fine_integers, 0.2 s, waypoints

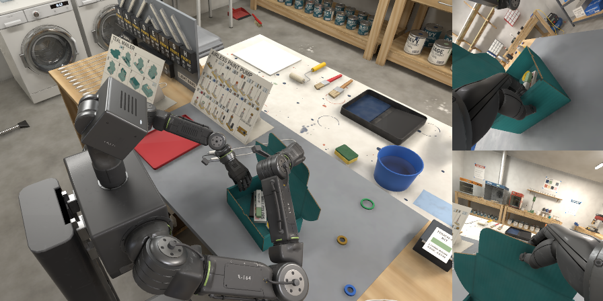R 592 7 289, 32 50 -80, 93 1 38, 0, tips 14 35 104, 16 45 105, 5 43 105, -10 40 103, -23 42 92. L 491 128 59, 15 -19 -97, -9 97 -21, 4, tips 12 -30 104, 18 -46 105, 6 -48 105, -10 -51 102, -23 -54 92. Base. Camera 9 -597 1089, 36 62 -69, 86 -51 0
59212,693,28926,-19227,-21583,-9465,0,1398,3452,10373,1639,4479,10503,528,4264,10527,-1029,4028,10265,-2276,4164,9190,49056,12767,5919,-1566,29766,-3025,387,1220,-3029,10449,1780,-4571,10492,551,-4781,10540,-1009,-5084,10206,-2272,-5415,9166,0,0,0

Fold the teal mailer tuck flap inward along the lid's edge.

56520,621,27927,-19073,-22789,-12572,0,1693,6655,8472,1652,2720,9585,430,3332,10001,-961,3445,10001,-2181,4050,9148,49041,12794,5684,-1735,29807,-3014,0,1823,-6524,8453,1582,-2788,9599,448,-3613,9968,-1036,-4601,10042,-2295,-5107,9112,-20,-11,1
